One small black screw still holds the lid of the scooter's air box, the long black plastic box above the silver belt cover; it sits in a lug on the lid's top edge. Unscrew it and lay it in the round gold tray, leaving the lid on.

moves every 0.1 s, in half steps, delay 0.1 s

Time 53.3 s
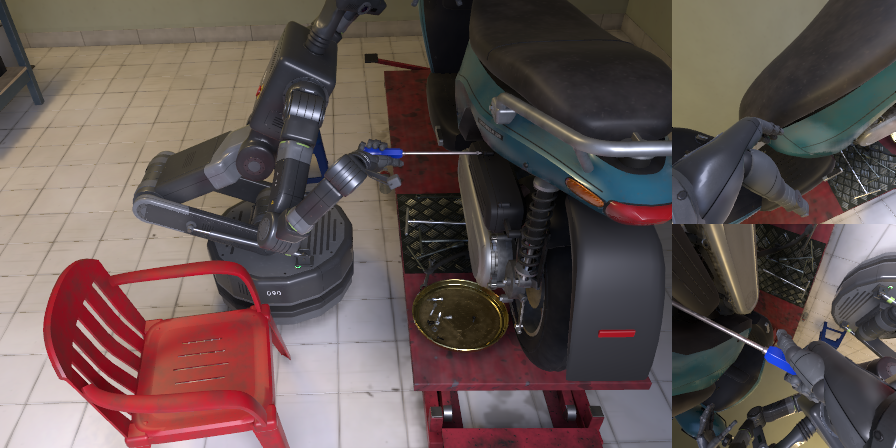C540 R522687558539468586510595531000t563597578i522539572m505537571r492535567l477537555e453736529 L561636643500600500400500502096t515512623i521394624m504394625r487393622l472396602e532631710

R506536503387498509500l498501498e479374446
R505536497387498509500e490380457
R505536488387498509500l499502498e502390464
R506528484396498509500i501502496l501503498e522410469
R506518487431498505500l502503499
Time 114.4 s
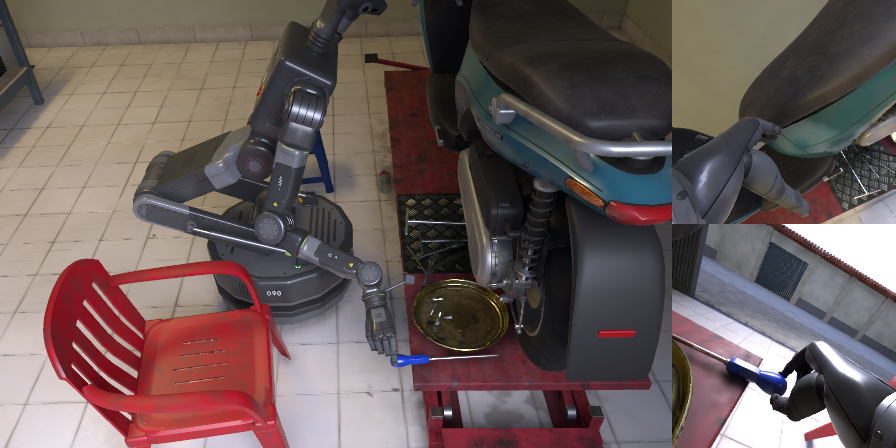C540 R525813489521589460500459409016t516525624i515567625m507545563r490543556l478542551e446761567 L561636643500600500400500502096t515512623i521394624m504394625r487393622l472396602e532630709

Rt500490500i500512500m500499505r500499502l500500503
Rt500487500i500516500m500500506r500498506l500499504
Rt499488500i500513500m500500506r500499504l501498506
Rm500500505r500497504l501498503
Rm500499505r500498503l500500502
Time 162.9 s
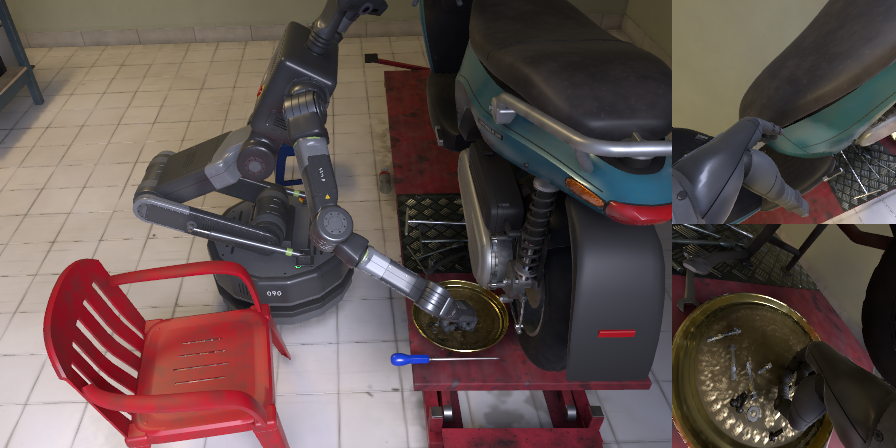C540 R569817515500600500587501549000t518537606i519552607m506545564r490542557l479541552e486732526 L561636643500600500400500502096t515512623i521394624m504394625r487393622l472396602e532630710

R499502501
R499500501
R499502501
R499504501
R499496501
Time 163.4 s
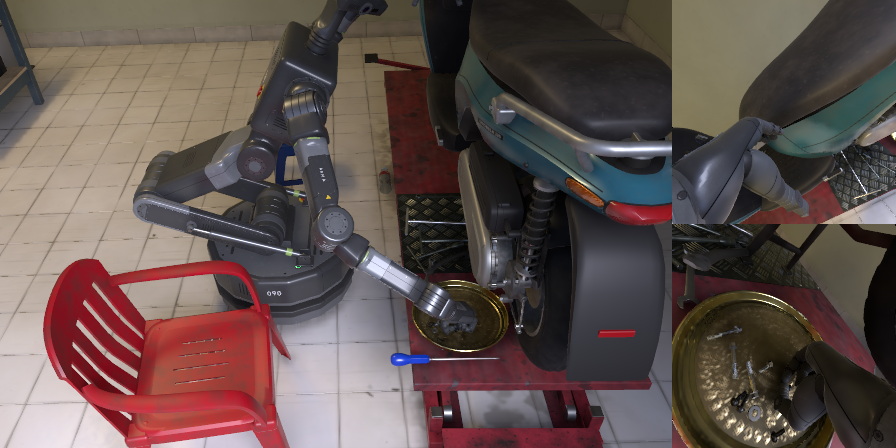C540 R569818515500600500587500549000t518537606i519552607m506545564r490542557l479541552e487733527 L561636643500600500400500502096t515512623i521394624m504394625r487393622l472396602e532630710

hold
hold
hold
hold
hold
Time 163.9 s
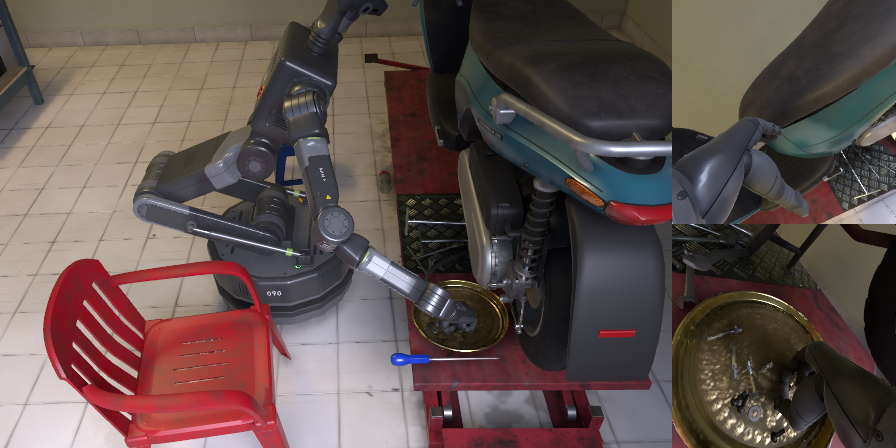C540 R569818515500600500587501549000t518537606i519552607m506545564r490542557l479541552e487733527 L561636643500600500400500502096t515512623i521394624m504394625r487393622l472396602e532630710

Rt500502500i501496498
hold
hold
hold
R497498500499502499500t500501500i500499499
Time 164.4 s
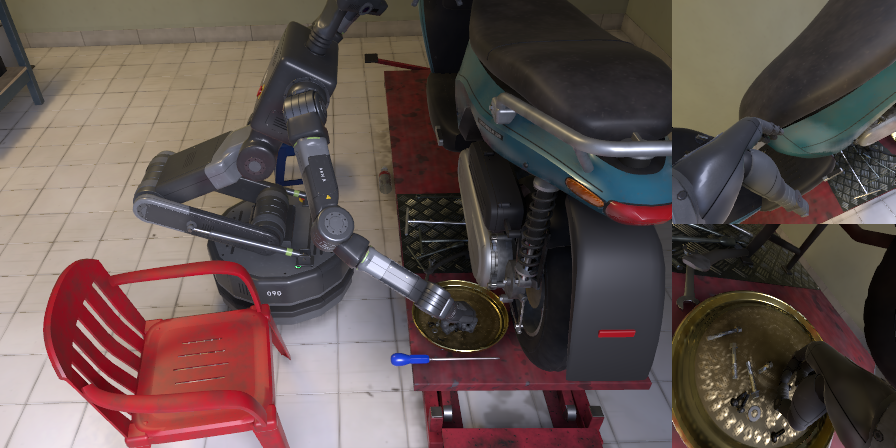C540 R569818515500600500587500549000t518537606i520552607m506545564r490542557l478541552e487733527 L561636643500600500400500502096t515512623i521394624m504394625r487393622l472396602e532630710

Rt500499500i500501500
hold
Rt500498500i500502500
R500496503t500497500i500503500
R500494503501500499500t500495500i499505500
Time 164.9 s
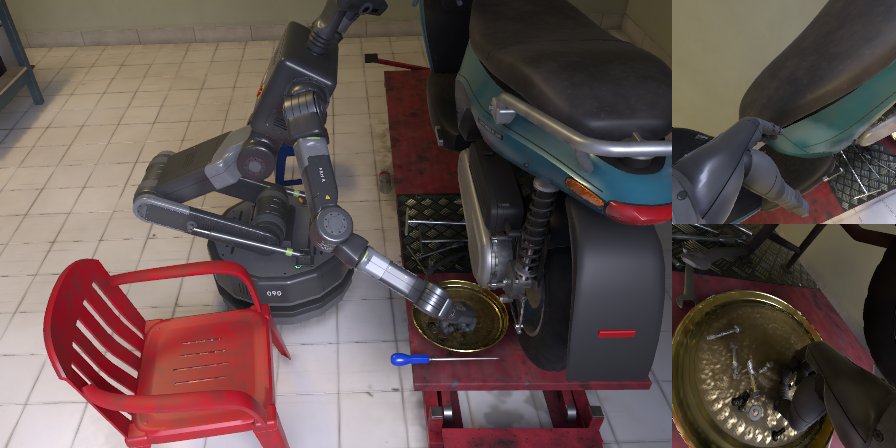C540 R569818515500600499588500548000t518536606i520553607m506545564r490542557l478541552e486733527 L561636643500600500400500502096t515512623i521394624m504394625r487393622l472396602e532630710

R500490503t500495500i499510500m500499504r500499504l500498502
R499486501t500498500i499507500m500500506l501498503
R499484501i499504501m500500506l500499505
Rm500500505r500500502
R500492500m500499504r500500502l500500503
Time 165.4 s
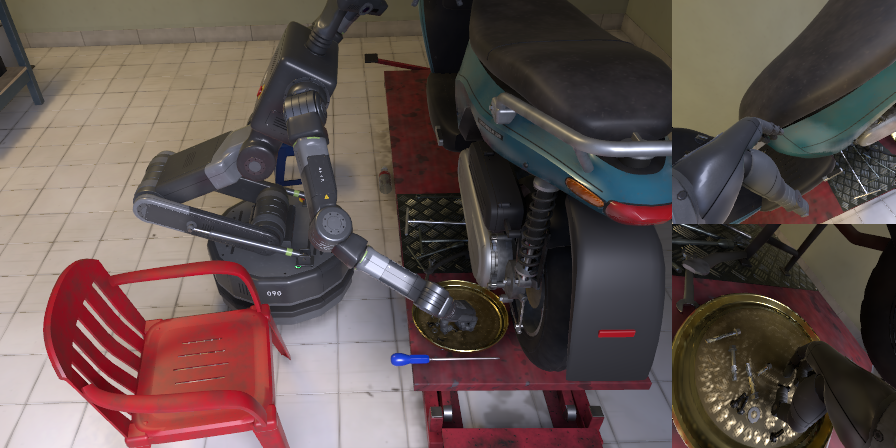C540 R569816515501600500588500548007t518532606i518563608m506544571r490541561l478539556e485731526 L561636643500600500400500502096t515512623i521394624m504394625r487393622l472396602e532630710

Rt500499500r500500502
Rr500500502l501500502
Rr500500502
R496488502t499494501i499505500r500500502
R494476500t499489502i499511500
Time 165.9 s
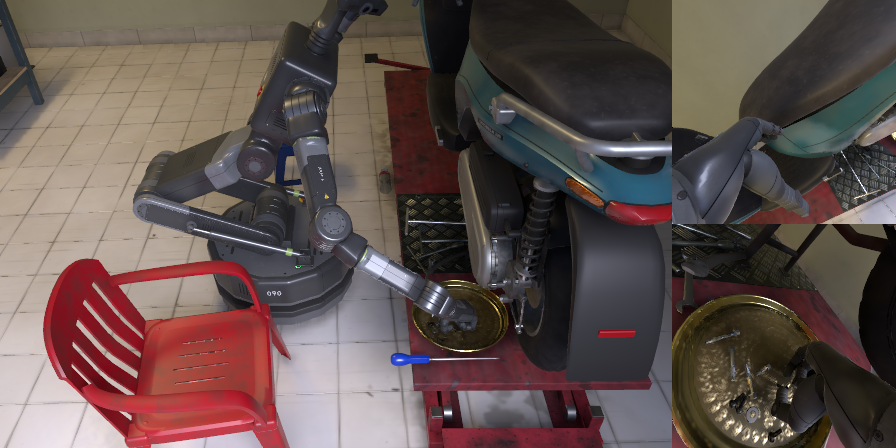C540 R569816515500600500588500548007t518531606i518563608m506543574r490541565l479539560e485731526 L561636643500600500400500502096t515512623i521394624m504394625r487393622l472396602e532630710

R489458501t498485503i498515501r500499501
R477444501500498500500t497485508i498517509
R459432501500496500500t498486513i499511513
R439426499500494500500t498491510
R428426500500492500500t499496505i500503505
